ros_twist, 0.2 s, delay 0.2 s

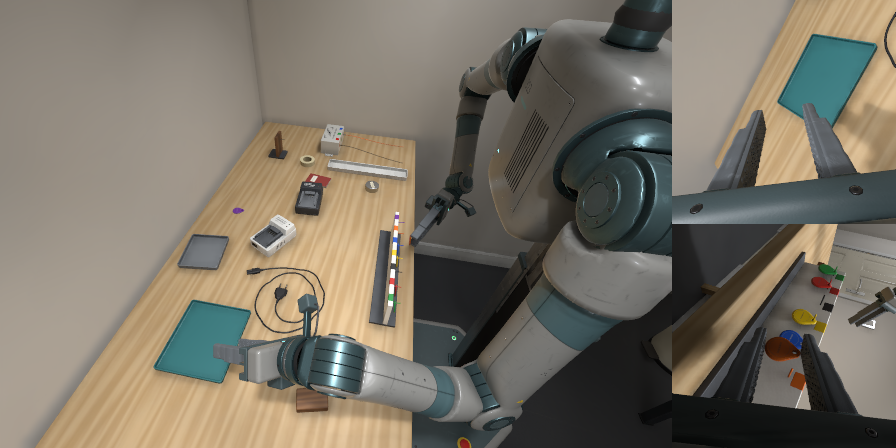R 215 -170 70, 51 80 -30, 8 31 95, 39. L 585 310 193, 79 -21 -57, -58 -58 -58, 42. Base. Camera 370 552 802, 9 -71 -70, -99 -17 4

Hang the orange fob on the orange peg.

right_twist: {linear: {x: 0.024, y: -0.009, z: 0.000}, angular: {x: 0.00, y: 0.00, z: 0.00}}
right_gripper: {position: 0.035}
left_twist: {linear: {x: 0.000, y: 0.000, z: 0.000}, angular: {x: 0.00, y: 0.00, z: 0.00}}
left_gripper: {position: 0.042}
cmd_vel: {linear: {x: 0.000, y: 0.000}, angular: {z: 0.00}}
